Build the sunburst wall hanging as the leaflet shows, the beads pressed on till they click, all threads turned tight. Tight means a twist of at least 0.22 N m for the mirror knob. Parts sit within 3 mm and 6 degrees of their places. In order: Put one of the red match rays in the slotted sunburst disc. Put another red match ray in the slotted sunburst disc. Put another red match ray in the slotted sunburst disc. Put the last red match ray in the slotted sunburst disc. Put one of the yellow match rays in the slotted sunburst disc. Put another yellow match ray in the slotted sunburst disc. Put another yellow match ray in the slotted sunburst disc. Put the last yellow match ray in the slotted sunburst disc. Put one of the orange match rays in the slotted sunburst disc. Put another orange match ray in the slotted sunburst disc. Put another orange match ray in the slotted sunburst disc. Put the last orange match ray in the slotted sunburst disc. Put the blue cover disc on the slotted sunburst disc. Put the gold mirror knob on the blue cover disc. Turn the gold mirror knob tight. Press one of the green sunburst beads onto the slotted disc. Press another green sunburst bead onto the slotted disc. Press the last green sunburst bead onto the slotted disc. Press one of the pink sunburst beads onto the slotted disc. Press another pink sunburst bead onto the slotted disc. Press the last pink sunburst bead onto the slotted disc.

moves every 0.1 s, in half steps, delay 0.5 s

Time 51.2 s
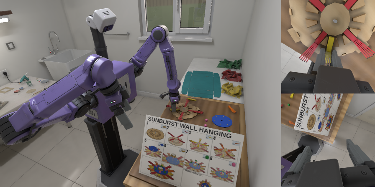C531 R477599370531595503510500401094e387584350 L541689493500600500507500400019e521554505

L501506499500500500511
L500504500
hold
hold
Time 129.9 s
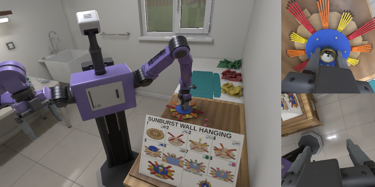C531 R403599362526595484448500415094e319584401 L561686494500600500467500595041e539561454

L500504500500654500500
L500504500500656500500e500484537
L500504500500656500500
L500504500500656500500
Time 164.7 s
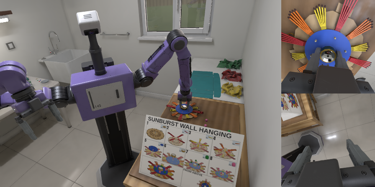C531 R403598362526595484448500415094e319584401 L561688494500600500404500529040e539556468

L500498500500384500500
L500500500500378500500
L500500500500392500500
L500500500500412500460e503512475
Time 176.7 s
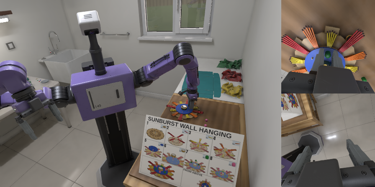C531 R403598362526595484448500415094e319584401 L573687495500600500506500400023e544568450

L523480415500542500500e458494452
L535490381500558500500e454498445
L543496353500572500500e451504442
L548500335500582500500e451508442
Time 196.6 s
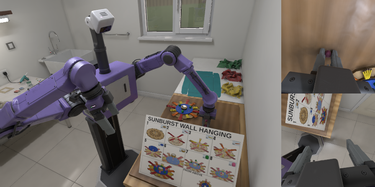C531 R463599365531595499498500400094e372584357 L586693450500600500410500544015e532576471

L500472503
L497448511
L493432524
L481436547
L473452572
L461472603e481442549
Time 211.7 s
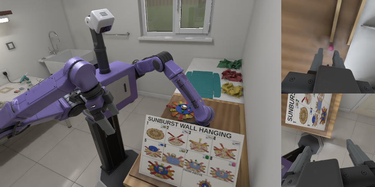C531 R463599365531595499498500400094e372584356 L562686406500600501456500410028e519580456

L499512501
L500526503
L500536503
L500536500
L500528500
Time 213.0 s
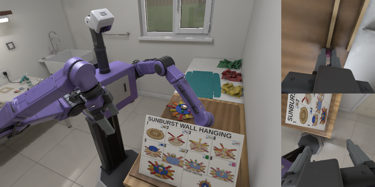C531 R463599365531595499498500400094e372584356 L562692405500600500456500410014e521584455

L499448513500498500500
L496432527500494500500
L491436554500490500500
L487452583500486500500
L481472617500480500500
L479484644501476501500
L474492661501474501500
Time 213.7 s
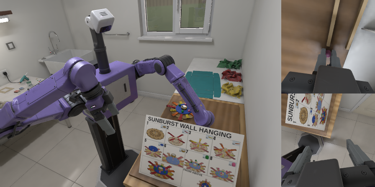C531 R463599364531595499498500400094e372584356 L562690405500600500456500410014e520582456

L472496671501472501500
L471498675501472501500
L471500675503472500500
L472500674503472500500
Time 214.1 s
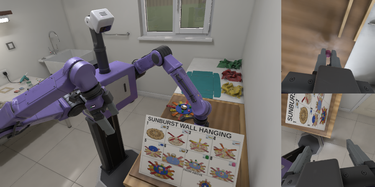C531 R463599365531595499498500400094e372584356 L560681418500600499464499407014e517567464

L471500672503470500500
L471500672500470500500
L471502670500472500500
L474504655501474501500
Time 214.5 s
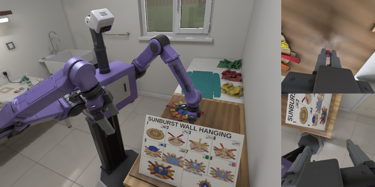C531 R463599365531595499498500400094e372584356 L557680441500600499476499403014e516559472

L478506631501478501500
L484510597503484500500
L488512568503490500500
L494510540503494500500
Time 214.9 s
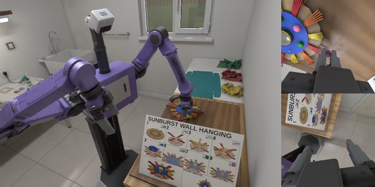C531 R463599365531595499498500400094e372584356 L553680470500600499493499400014e517550489

hold
L500504508
hold
hold
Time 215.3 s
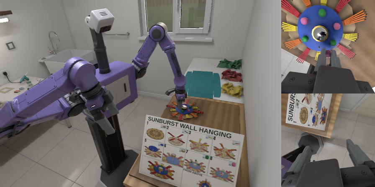C531 R463599365531595499498500400094e372584356 L550681489500600499504499400014e518549497

L500500500
L500502500
L501510501
L501518501
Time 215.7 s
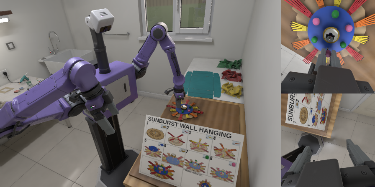C531 R463599365531595499498500400094e372584356 L549682494500600500506500400014e519549499

L501522501
L501522501
L500516500
L501512499
L500512500
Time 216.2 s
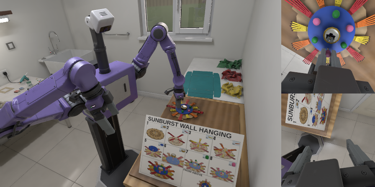C531 R463599365531595499498500400094e372584356 L549683494500600500506500400014e521550499

L500514500
L500514500
L500516500
L500518500
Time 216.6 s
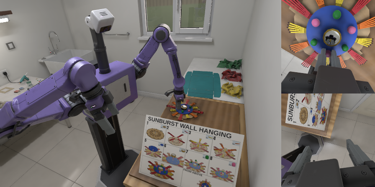C531 R463599365531595499498500400094e372584356 L549686494500600500506500400014e523552498

hold
L500510500
L500504500499500501510
L500502500499500501509
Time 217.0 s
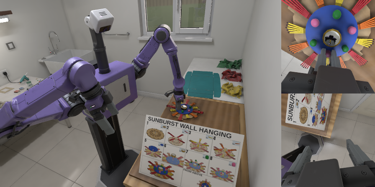C531 R463599365531595499498500400094e372584356 L549687494500600500506500400014e524552498

L500500500
hold
hold
hold
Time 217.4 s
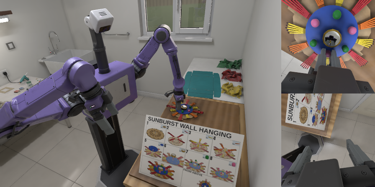C531 R463599365531595499498500400094e372584356 L549687494501600500506500400014e524553498

hold
hold
hold
hold
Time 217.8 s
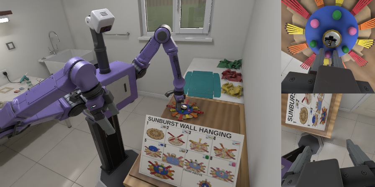C531 R463599365531595499498500400094e372584356 L549687494500600500506500400023e524553499

hold
L500484500
L500472500
L501462496
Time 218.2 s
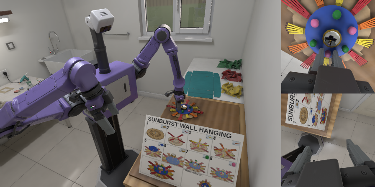C531 R463599365531595499498500400094e372584356 L549687494500600500506500400023e524552499

L503460489500500500540
L510452476500500500540
L519440462500500500539
L527420448
L533402437
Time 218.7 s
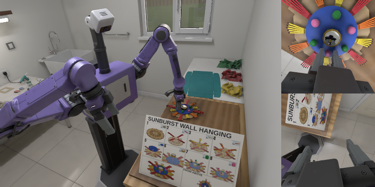C531 R463599365531595499498500400094e372584356 L549685494500600500506500400023e521550499

L534388429
L534384427
L532392432
L527408442
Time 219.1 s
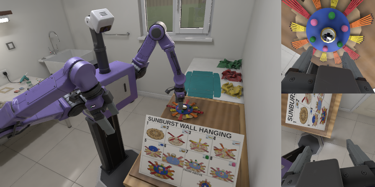C531 R463599365531595499498500400094e372584356 L551677490500600500506500400080e514546497

L521432456
L514454469
L509474483
hold
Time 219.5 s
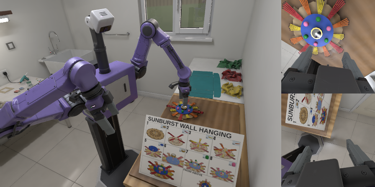C531 R463599365531595499498500400094e372584356 L556660479500600500506500400080e502542495

hold
hold
hold
hold
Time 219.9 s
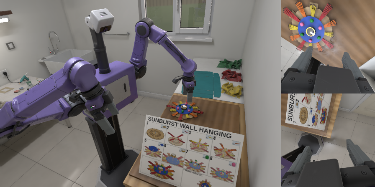C531 R463599365531595499498500400094e372584356 L559650473500600500506500400080e498541494

hold
hold
hold
hold
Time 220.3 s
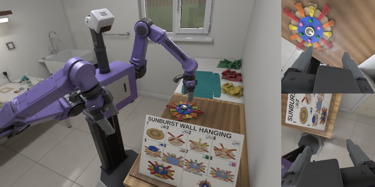C531 R463599365531595499498500400094e372584356 L560649472500600500506500400080e498541495

hold
hold
hold
hold
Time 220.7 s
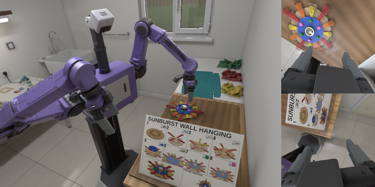C531 R463599365531595499498500400094e372584356 L560649472500600500506500400080e498541495

hold
hold
hold
hold
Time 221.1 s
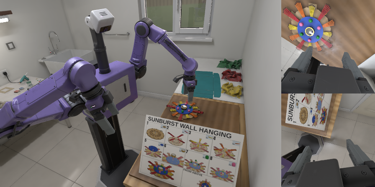C531 R463599365531595499498500400094e372584356 L560649472500600500506500400080e498541495

done
